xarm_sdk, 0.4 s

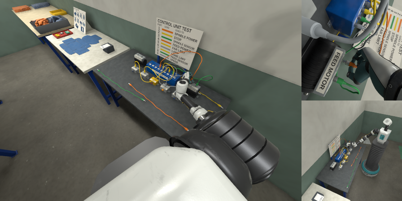R 390 -686 136, -25 -92 -31, 97 -26 1, 3, tips 19 34 106, 19 59 107, 6 45 62, -10 44 55, -22 42 50. Base. Head -33 55. Camera 51 -45 730, 48 -31 -82, -54 -84 0
arm.set_servo_cartesian([389.9, -686.5, 135.9, 178.9, 71.6, 73.8])
arm.set_gripper_position(30)
arm.move_thumb(18.8, 33.7, 106.2)
arm.move_index(19.2, 58.7, 107.0)
arm.move_middle(6.4, 45.4, 62.2)
arm.move_ring(-10.4, 43.8, 54.9)
arm.move_little(-22.1, 42.5, 50.0)
base.move(0.0, 0.0, 0.0)
head.move(-33.0, 55.0)

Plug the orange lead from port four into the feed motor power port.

arm.set_servo_cartesian([390.5, -686.5, 127.8, 182.2, 72.3, 76.9])
arm.set_gripper_position(2)
arm.move_thumb(19.5, 43.3, 101.1)
arm.move_index(20.4, 49.4, 102.5)
arm.move_middle(6.5, 45.4, 62.3)
arm.move_ring(-10.5, 43.9, 54.7)
arm.move_little(-22.2, 42.6, 49.8)
base.move(0.1, 0.0, 0.0)
